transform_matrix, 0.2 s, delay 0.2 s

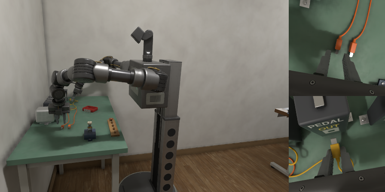R 567 -510 891, 43 -1 -90, -1 -100 0, 17. L 594 45 907, 0 -26 -97, -100 1 0, 28. Base. Camera 434 1203 1362, -29 -93 -25, -96 28 5
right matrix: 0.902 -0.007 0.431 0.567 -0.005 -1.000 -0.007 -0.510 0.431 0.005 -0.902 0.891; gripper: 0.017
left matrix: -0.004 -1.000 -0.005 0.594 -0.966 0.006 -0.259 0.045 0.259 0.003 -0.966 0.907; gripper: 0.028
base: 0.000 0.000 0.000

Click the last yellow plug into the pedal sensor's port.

right matrix: 0.899 -0.007 0.437 0.572 -0.005 -1.000 -0.005 -0.509 0.438 0.003 -0.899 0.892; gripper: 0.000
left matrix: -0.006 -1.000 -0.002 0.593 -0.966 0.007 -0.259 0.045 0.259 0.000 -0.966 0.908
